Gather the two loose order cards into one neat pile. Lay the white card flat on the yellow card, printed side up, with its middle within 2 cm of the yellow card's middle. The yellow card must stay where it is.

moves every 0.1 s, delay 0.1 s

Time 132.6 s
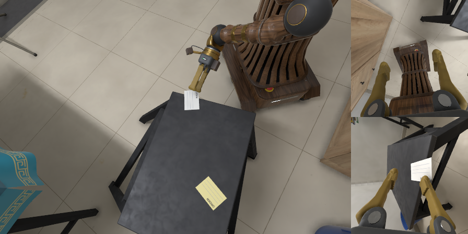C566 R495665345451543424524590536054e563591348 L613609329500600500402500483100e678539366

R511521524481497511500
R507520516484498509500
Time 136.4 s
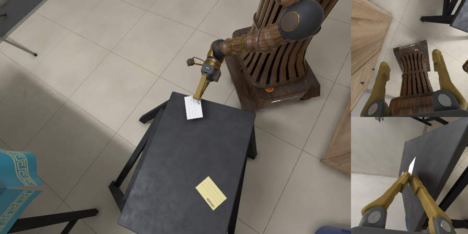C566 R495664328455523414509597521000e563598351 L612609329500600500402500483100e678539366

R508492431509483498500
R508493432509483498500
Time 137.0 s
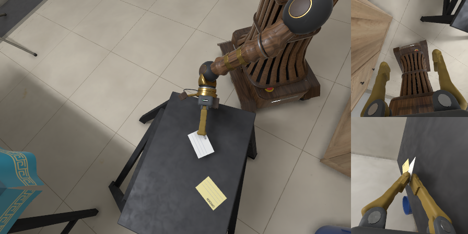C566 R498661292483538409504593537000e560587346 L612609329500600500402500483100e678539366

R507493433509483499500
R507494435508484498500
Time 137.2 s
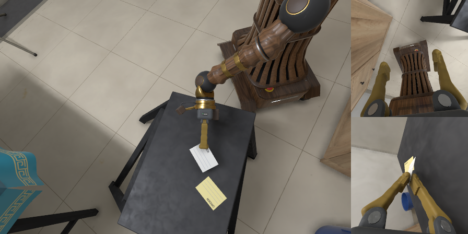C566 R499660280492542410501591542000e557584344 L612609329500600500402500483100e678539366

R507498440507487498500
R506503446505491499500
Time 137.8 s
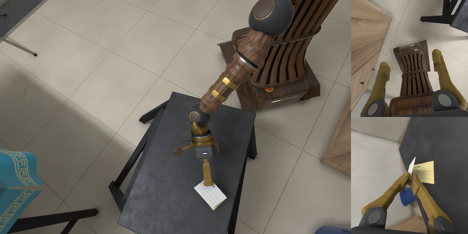C566 R501662253508550414495587550000e541587345 L612609329500600500402500483100e678539366

hold
hold
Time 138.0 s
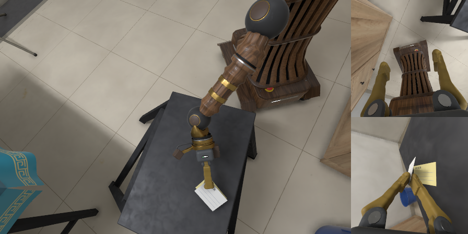C566 R501662252508550414495587550000e539588345 L612609329500600500402500483100e678539366

hold
hold
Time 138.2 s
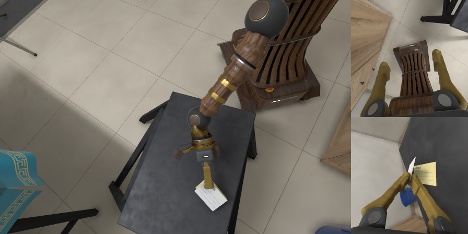C566 R501662252508550414496587550000e539588346 L612609329500600500402500483100e678539366

hold
hold
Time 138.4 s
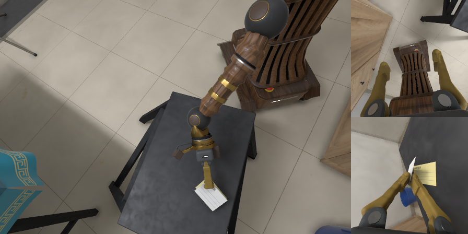C566 R501662252508550414496587550000e539588346 L612609329500600500402500483100e678539366

hold
hold
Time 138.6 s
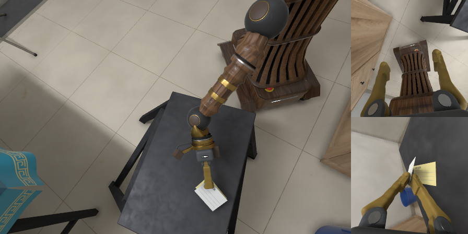C566 R501662252508550414496587550000e539589346 L612609329500600500402500483100e678539366

R502502503
R502506503
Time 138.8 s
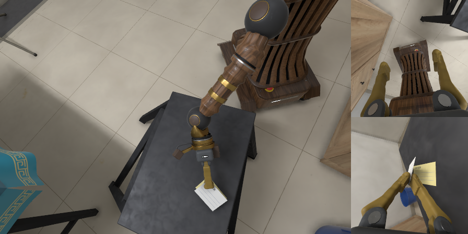C566 R501662252508550414496587550000e539589346 L612609329500600500402500483100e678539366

R503509503
R502508503
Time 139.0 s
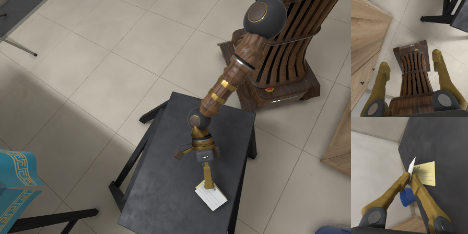C566 R501664252508550414496587550000e538589346 L612609329500600500402500483100e678539366

R503505503
hold
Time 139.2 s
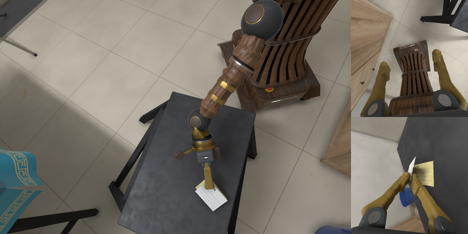C566 R502666252508550414496587550000e537591347 L612609329500600500402500483100e678539366

hold
hold
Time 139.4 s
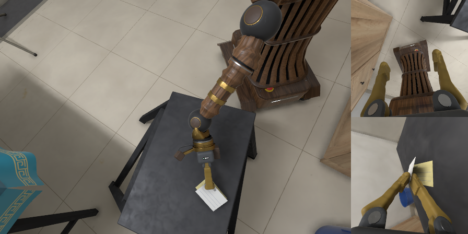C566 R502666252508550414496587550000e537592347 L612609329500600500402500483100e678539366

R501500505501500500518
R501503506502499501500
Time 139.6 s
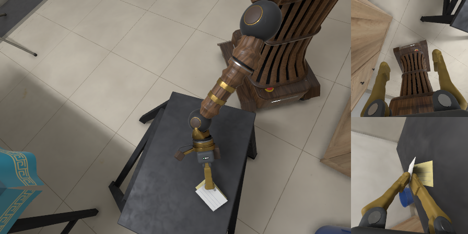C566 R502666252508550414496587550001e537592347 L612609329500600500402500483100e678539366

R500506508503499501500
R500508509504500501500
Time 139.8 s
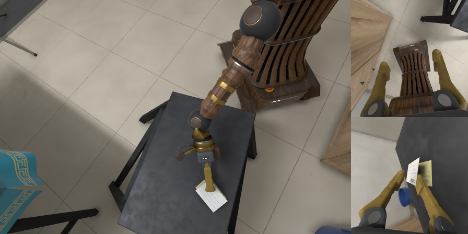C566 R502667252508551414495586551024e537592347 L612609329500600500402500483100e678539366

R500508510504500500500
R500507511505500500500
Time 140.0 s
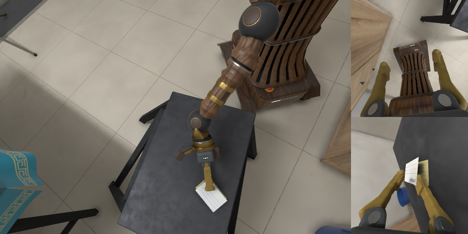C566 R501669253508553416495585553024e536593348 L612609329500600500402500483100e678539366

R499504514504500500500
R499501518504500501500
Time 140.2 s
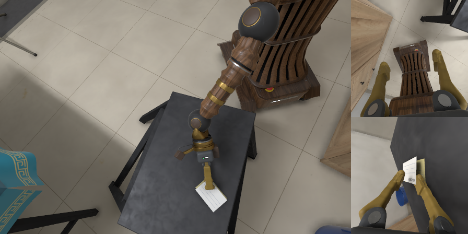C566 R502670254508555417495584554024e536593348 L612609329500600500402500483100e678539366

R499499520504500501500
R499498521504500500500
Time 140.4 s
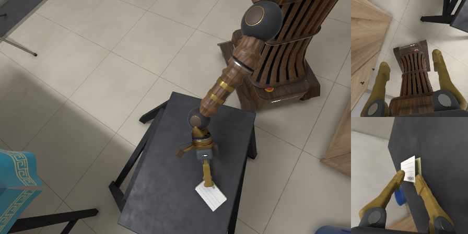C566 R501671257507557418494582557024e538593347 L612609329500600500402500483100e678539366

R498494523503500500500
R498488526503500500500
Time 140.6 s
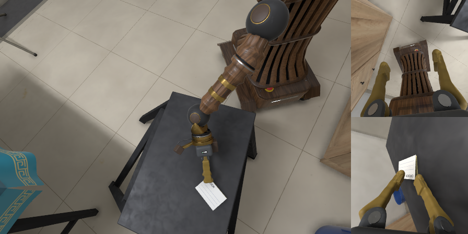C566 R501671260507559420494581559024e540591346 L612609329500600500402500483100e678539366

R497476530503500501500e520483494
R497464532504500501500e525474493
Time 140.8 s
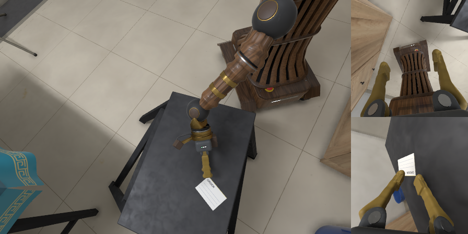C566 R500669264507560420494580560024e543588345 L612609329500600500402500483100e678539366

R497453534506500500500
R497448534507500500500
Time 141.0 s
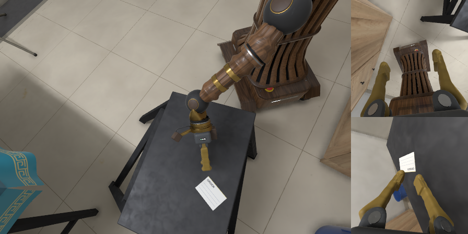C566 R500663270506562422494578562024e548583343 L612609329500600500402500483100e678539366

R497450530507500500500
R497458525506500500500
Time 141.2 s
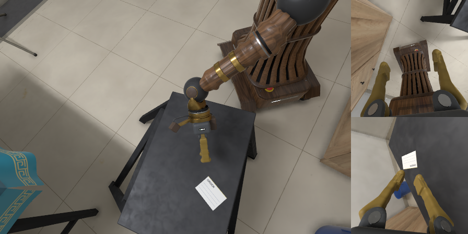C566 R500654275506565424494576565024e552576342 L612609329500600500402500483100e678539366

R498473516
R499486509
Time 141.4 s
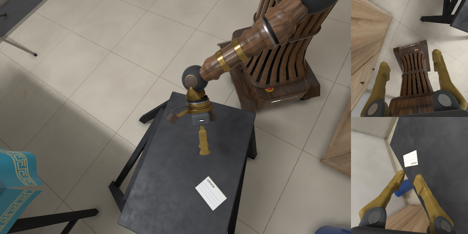C566 R499647279506568426494574567024e555569341 L613609329500600500402500483100e678539366

hold
hold
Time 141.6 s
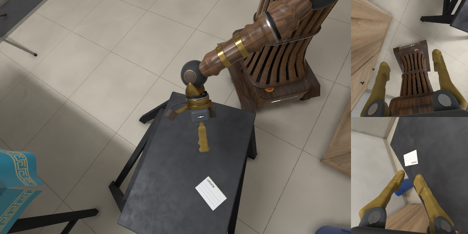C566 R499645280506568427494573568024e556566341 L612609329500600500402500483100e678539366

hold
hold
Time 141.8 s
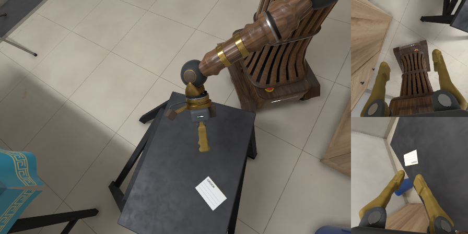C566 R499645280506568427494573568024e556566341 L612609329500600500402500483100e678539366

hold
hold
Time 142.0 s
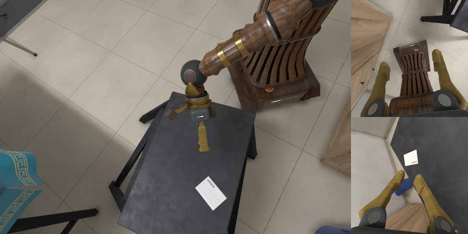C566 R499645280506568427494573568024e556566341 L612609329500600500402500483100e678539366

hold
hold
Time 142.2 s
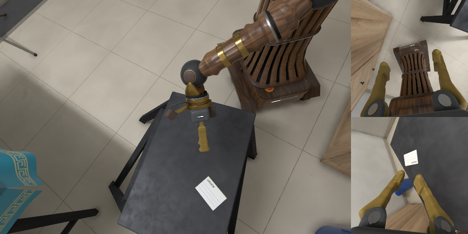C566 R499645280506568427494573568024e556566341 L612609329500600500402500483100e678539366

hold
hold
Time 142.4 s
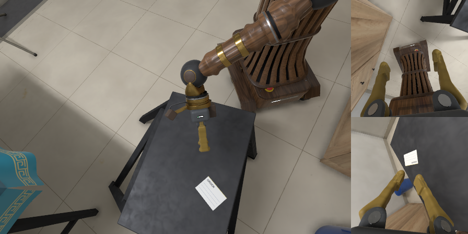C566 R499645280506568427494573568024e556566341 L612609329500600500402500483100e678539366

done
